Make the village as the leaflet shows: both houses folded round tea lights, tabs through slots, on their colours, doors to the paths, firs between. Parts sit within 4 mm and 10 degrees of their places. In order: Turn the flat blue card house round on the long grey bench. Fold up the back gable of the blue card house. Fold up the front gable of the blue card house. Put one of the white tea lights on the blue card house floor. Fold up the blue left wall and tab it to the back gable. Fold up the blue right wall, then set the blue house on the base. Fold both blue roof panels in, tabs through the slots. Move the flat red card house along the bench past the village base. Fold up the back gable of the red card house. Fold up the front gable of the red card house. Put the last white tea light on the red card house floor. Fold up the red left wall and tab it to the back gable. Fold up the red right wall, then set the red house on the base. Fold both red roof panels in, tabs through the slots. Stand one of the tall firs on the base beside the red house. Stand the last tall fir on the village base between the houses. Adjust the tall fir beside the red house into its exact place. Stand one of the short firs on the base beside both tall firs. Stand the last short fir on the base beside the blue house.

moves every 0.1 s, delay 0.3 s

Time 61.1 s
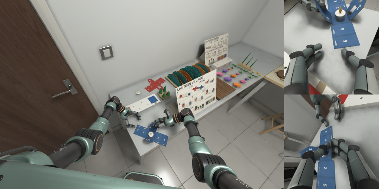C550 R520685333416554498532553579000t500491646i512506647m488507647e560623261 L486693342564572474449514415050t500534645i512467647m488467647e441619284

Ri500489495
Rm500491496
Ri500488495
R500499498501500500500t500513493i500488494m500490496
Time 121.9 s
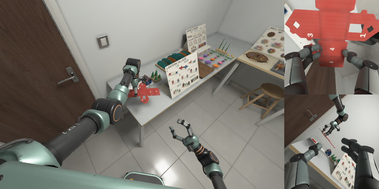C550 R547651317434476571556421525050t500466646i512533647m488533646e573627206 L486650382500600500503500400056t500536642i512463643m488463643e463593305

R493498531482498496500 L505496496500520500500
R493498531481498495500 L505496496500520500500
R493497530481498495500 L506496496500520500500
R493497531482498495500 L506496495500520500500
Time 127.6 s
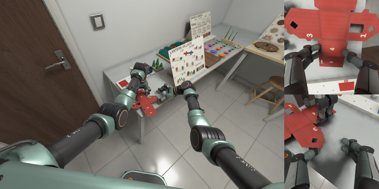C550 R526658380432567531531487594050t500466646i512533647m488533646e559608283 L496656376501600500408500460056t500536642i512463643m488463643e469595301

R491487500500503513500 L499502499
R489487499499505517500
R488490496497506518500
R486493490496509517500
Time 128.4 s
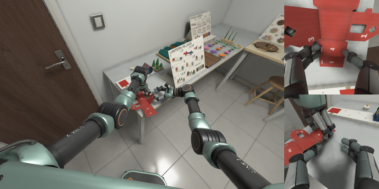C550 R519653378419545537543503590050t500466645i512533647m488533646e559614276 L496660377501600500408501460056t500537642i512464643m488464643e468595302

R491501482498511503500
R494500489499507502500
hold
hold
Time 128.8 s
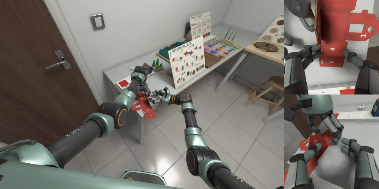C550 R515653370423540549558512581050t500466646i512533647m488533646e552624261 L496660377501600500408501460056t500537642i512464643m488464643e469594302

hold
hold
hold
R513497502502497496500
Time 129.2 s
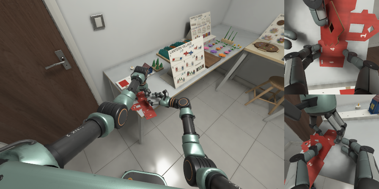C550 R514653369424539552561513578050t500466646i512533647m488533646e552624259 L496660377501600500408501460056t500537642i512464643m488464643e469594302

R526494502504495493500
R536490496506495490500 L499498498500499501500
R537488489506495487500 L499494498500497500500
R528488488505495487500 L499491499500491500500
R515489491503495489500 L499490499500485500500
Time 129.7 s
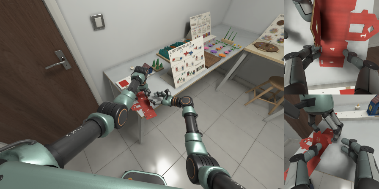C550 R521651369425542550558507581051t500466646i512533647m488533646e558624260 L497660377501600500408501460056t500537642i512464643m488464643e469595302

R507492497502495491500 L499493499500481500500
R505494503501494493500 L499496499500480500500
R503495506501494495500 L499497499500480500500
R501496507501495496500 L499497500500480500500
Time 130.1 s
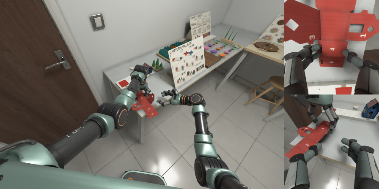C550 R531647365429552548552492585051t500466646i512533647m488533646e562624259 L496657377500600500415500447056t500537642i512464643m488464643e469595302

R498496506503495496500 L499497499500480500500
R496496504503495497500 L499497499501480500500
R495496502504496497500 L499497498501480500500
R496498500504497497500 L499498498500481500500
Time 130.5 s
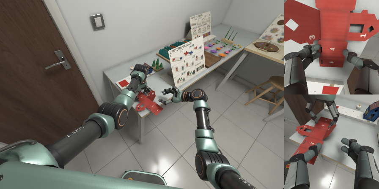C550 R532646368429556543544487589051t500466646i512533647m488533646e563622264 L496657377500600500435500424056t500537642i512464643m488464643e469595301

R497497497504497497500 L499498499500481500500
R498497495503497497500 L499498500500480500500
R500497495503497497500 L499498499500480500500
R502498495504497497500 L499498499500481500500
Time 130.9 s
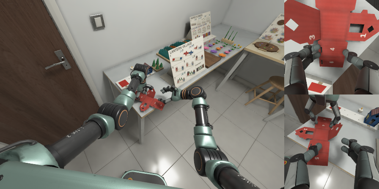C550 R531645369429557543538480590051t500466646i512533647m488533646e562621265 L496656377500600501459500409056t500537642i512464643m488464643e469595301

R505498497504496498500 L499498499500481500500
R506499498503495499500 L499497499500480500500
R504500500503495499500 L499496498500480500500
R502504500503495499500 L499496499500480500500
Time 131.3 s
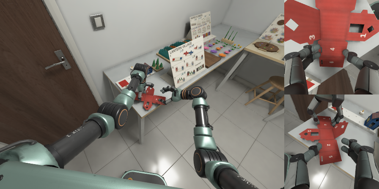C550 R531644367430558542533473591051t500466646i512533647m488533646e563622264 L496656377500600500487500401056t500537642i512464643m488464643e469594302

R499506500503495500500 L499496499500480500500
R497508500503495501500 L499495499500481500500
R495512501504496501500 L499494498500481500500
R493516501504497500500 L499493498500481500500
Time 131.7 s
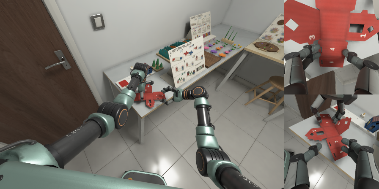C550 R533645367427557539526469592051t500466646i512533647m488533646e565621265 L496655377499600500516500401056t500537642i512464643m488464643e469594302

R486520501503498500500 L499494498500484500500
R481520502503500500500 L499496499501488500500
R479514505 L499501499500493500500
R482505507 L499507498
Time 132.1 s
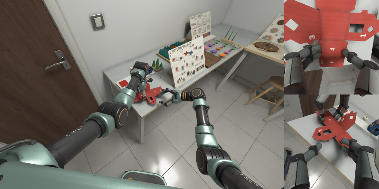C550 R531651368425554538521465591051t500466646i512533647m488533646e563620266 L495652377499600500543500409056t500537642i512464643m488464643e469594302

R489500506 L499513499
L499518498
R500499499 L499516498501500500500
R500498499500500501500 L499511499
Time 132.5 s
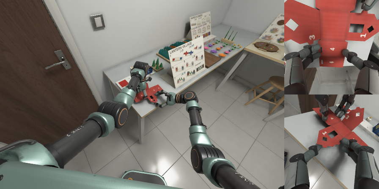C550 R523657370425553539521463590051t500466646i512533647m488533646e559619268 L496654377499600500550500414056t500537642i512464643m488464643e469594302

R496492501501501505500t500500499 L499506499
R492486504502502510500
R490484509502503514500
R490485514501505514500
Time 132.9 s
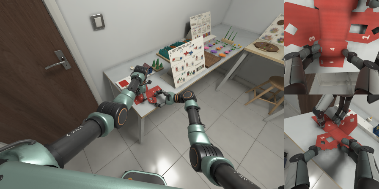C550 R522656371424552539522463591051t500466646i512533647m488533646e559619269 L495660377499600500550501414056t500537642i512464643m488464643e468594302

R493489519496507511500t500501500
R495493522491507509500
R498496522489507507500t500501501
R500500519490507504500
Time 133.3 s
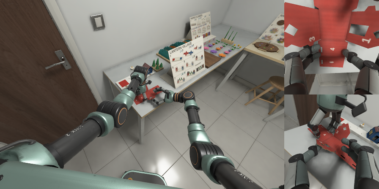C550 R518650376419537545533467588051t500466645i512533647m488533646e558617272 L495660378499600501550501414056t500537642i512464643m488464643e468594303

R501502517490507503500
R502502515491506502500
R501501510494504501500
R500500503
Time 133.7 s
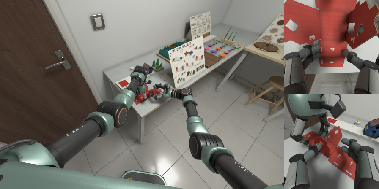C550 R518649385420537547544484588050t500466646i512533647m488533646e559611280 L495660378499600501550501414056t500537642i512464643m488464643e468594303

hold
hold
R507498490500499497500
R515496481500497495500
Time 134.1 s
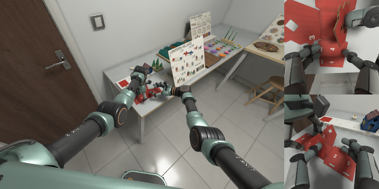C550 R519650388421539548549491587050t500466646i512533647m488533646e559608283 L495660378499600501550501414056t500537642i512464643m488464643e468594303

R523493475500494494500 L499500498
R527490478500491493500 L500498498500501500500
R528488484499489491500 L500495498500504500500
R526487491499488492500t500499500 L500492498500508500500
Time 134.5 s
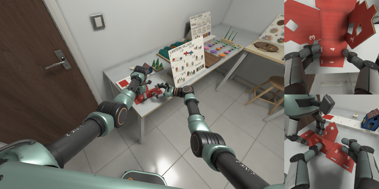C550 R524649382422543545544488589050t500466646i512533647m488533646e561613277 L495660378499600501550501414056t500537642i512464643m488464643e468594303

R520488490499492493500 L499492498500512500500
R512492486498498496500 L499494498500516500500
R507494482498501497500 L500495498500518500500
R505493481499502498500 L500496498500518500500
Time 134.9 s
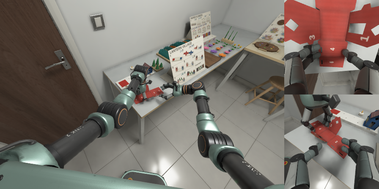C550 R535645376422553533530485594050t500466646i512533647m488533646e568611278 L495658377499600500541501409056t500537642i512464643m488464643e468594301

R505494481499502498500 L500498499500518500500
R506494482499501497500 L500499499500518500500
R508493485499499497500 L500499499500518500500
R509493488499498497500 L499500498500518500500
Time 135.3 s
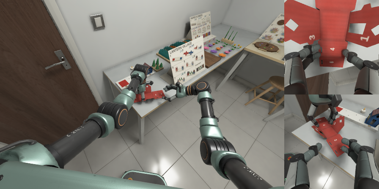C550 R538643369425557534532486594051t500466646i512533647m488533646e569617271 L496657377499600500516501401056t500537642i512464643m488464643e469594302

R511492489499498497500 L499501498500518499500
R511492490498498498500 L499502498500517499500
R508493490499498499500 L500503499500513500500
R504495492 L500504499500509500500t500494499i500504499m500504499
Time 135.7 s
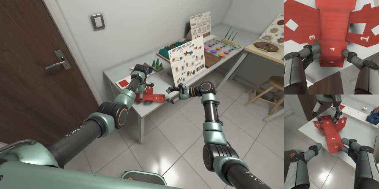C550 R542640364427561532530486594051t500466646i512533647m488533646e572618267 L496658377500600500489500401056t500537642i512464643m488464643e469594302

R501497494 L499502499500505500500t500498500i500501500m500501500
Lt500501501i500499501m500499501
Lt500502504i500498504m500498504
Lt500504504i500496504m500496504
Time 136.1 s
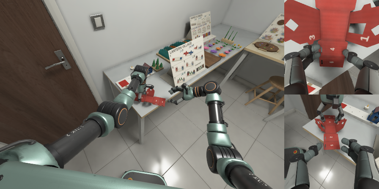C550 R544638361427562530528487595051t500466646i512533647m488533646e574618266 L496659377500600500475500403056t500537642i512464643m488464643e468594302

Lt500508503i500492503m500492503
Lt500509501i500490501m500491501
Li500490500m500490500
Lt500505499i500491499m500491499
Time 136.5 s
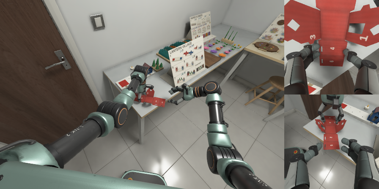C550 R544638361427561530528487595051t500466646i512533647m488533646e574619266 L496659377500600500474500403064t500541646i512460647m488460647e468594302

Lt500503500i500493499m500493499
hold
Lt500502500
Lm500500499
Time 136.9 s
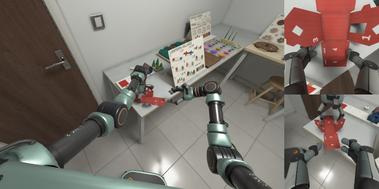C550 R544638361427561530528487595051t500466646i512533647m488533646e574618266 L496659377500600500474500403082t500548645i512450646m488450647e468594302

L499499498i500501500m500503500
Li500502500
Li500503500m500503501
Lt500501500
hold
Li500502500
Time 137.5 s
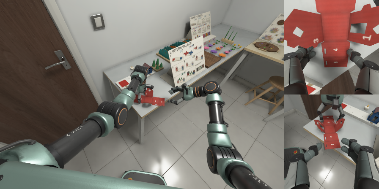C550 R544638361427561530528487595051t500466646i512533647m488533646e574619266 L496659377500600500475500403083t500550645i512450646m488450646e468594302

hold
L499499498m500502500
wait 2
L499490498t500502500i500498500m500499500
L499479498
L500468499m500498500
L500462499
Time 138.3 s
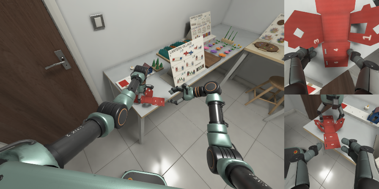C550 R544638361427561530528487595051t500466646i512533647m488533646e574618266 L496658377500600500475500403082t500551645i512451646m488452646e469594302

L500459499
L499461499
L499477498
L499491499
